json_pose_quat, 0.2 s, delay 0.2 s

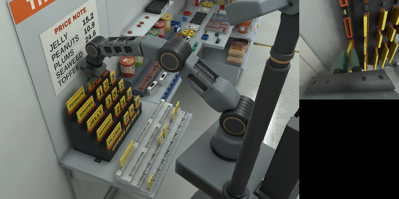R 684 169 1081, 29 9 -95, -90 -31 -30, 13. Base. Camera -229 786 1897, 51 -56 -66, -74 -67 0
{"arm": {"position": [0.684, 0.169, 1.081], "rotation": [0.120, -0.805, 0.574, -0.092], "gripper": 0.013}, "base": [0.000, 0.000, 0.000]}

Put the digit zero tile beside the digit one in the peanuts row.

{"arm": {"position": [0.683, 0.172, 1.100], "rotation": [0.154, -0.799, 0.570, -0.117], "gripper": 0.020}}
